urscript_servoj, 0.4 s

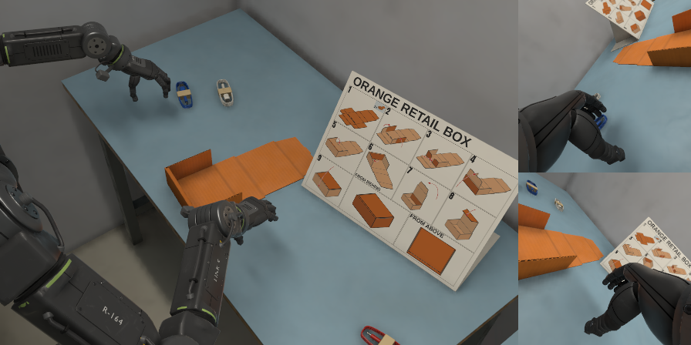R joints 21 43 -50 108 14 -50 42, 498 -152 890, 15 4 -99, 94 30 15, 63, tips 12 1 105, 18 77 105, 3 77 106, -11 77 102, -24 79 90. L joints 18 52 -29 87 65 -45 -15, 528 330 892, 2 -3 -100, -90 43 -4, 63, tips 13 -1 105, 17 -77 105, 3 -77 105, -10 -78 102, -24 -79 90. Torso joints 840. Base. Camera 94 -737 1878, 39 53 -75, 81 -59 0
servoj([0.3685, 0.7468, -0.8769, 1.8770, 0.2503, -0.8751, 0.7257]) # right
rq_move(54) # right
set_thumb([0.012, 0.001, 0.105]) # right
set_index([0.018, 0.077, 0.105]) # right
set_middle([0.003, 0.077, 0.106]) # right
set_ring([-0.011, 0.077, 0.102]) # right
set_little([-0.024, 0.079, 0.090]) # right
servoj([0.3214, 0.9054, -0.5138, 1.5225, 1.1279, -0.7853, -0.2583]) # left
rq_move(54) # left
set_thumb([0.013, -0.001, 0.105]) # left
set_index([0.017, -0.077, 0.105]) # left
set_middle([0.003, -0.077, 0.105]) # left
set_ring([-0.010, -0.078, 0.102]) # left
set_little([-0.024, -0.079, 0.090]) # left
set_torso([0.840])
set_base([0.000, 0.000, 0.0000])

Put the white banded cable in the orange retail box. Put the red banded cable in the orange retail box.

servoj([0.5334, 0.9574, -0.9490, 1.6601, 0.7636, -0.6191, 0.3444]) # right
set_ring([-0.011, 0.078, 0.102]) # right
set_little([-0.023, 0.079, 0.091]) # right
servoj([0.3255, 0.9039, -0.5064, 1.5021, 1.1100, -0.7760, -0.2400]) # left
rq_move(53) # left
set_thumb([0.013, -0.001, 0.104]) # left
set_index([0.017, -0.078, 0.105]) # left
